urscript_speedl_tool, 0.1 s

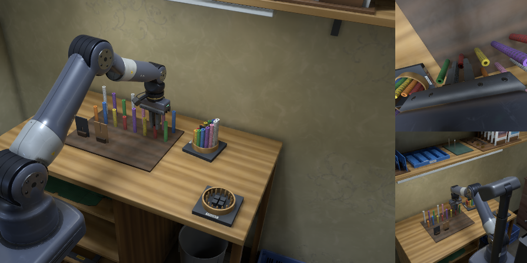R -128 762 1183, 0 100 0, -88 0 48, 14. Base. Camera 831, 3 55 83, 100 -5 0

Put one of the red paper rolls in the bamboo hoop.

speedl(in_tool([0.000, 0.000, -0.073, 0.00, 0.00, 0.00]), a=5)
rq_move(228)
set_base([0.000, 0.000, 0.00])
